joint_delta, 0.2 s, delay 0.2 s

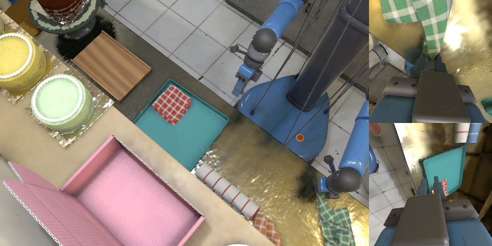R joints -12 -22 135 -3 -80 -85, 402 -162 993, 54 6 -84, 83 9 55, 19. L joints 14 2 92 0 -94 26, 437 306 840, 0 0 -100, 64 -77 0, 28. Torso joints 776. Base. Camera 863 78 2078, -20 -26 -94, -69 73 -5

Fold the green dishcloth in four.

L500500493500507499500 B500500500
